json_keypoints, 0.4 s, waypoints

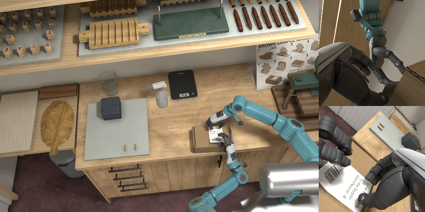R 575 -49 115, -2 1 -100, 41 91 0, 30, tips 15 24 125, 21 69 125, 4 69 126. L 494 -28 123, 97 12 -22, -24 21 -95, 52, tips 15 -12 125, 22 -80 125, 4 -79 125. Base. Camera -90 483 1676, 51 -17 -84, -43 -90 -8
{"right": {"points": [576.9, -50.3, 235.2, 564.3, -71.7, 115.2, 584.9, -26.1, 115.3], "thumb": [15.2, 24.2, 124.5], "index": [21.2, 69.3, 125.5], "middle": [4.2, 69.1, 125.6]}, "left": {"points": [377.8, -42.3, 148.6, 485.5, -20.6, 88.4, 502.6, -35.7, 157.0], "thumb": [14.9, -12.2, 124.8], "index": [21.5, -79.5, 125.3], "middle": [4.4, -79.3, 125.5]}, "base": [0.0, 0.0, 0.000]}

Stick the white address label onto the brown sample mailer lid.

{"right": {"points": [575.6, -49.9, 232.2, 563.6, -71.4, 112.2, 583.7, -25.9, 112.3], "thumb": [15.2, 24.0, 124.7], "index": [21.2, 69.0, 126.0], "middle": [4.2, 69.0, 125.7]}, "left": {"points": [377.9, -42.4, 149.4, 485.3, -20.6, 88.6, 502.8, -35.7, 156.6], "thumb": [15.2, -12.3, 125.0], "index": [21.5, -79.6, 125.2], "middle": [4.5, -78.8, 125.5]}, "base": [0.1, 0.2, 0.000]}
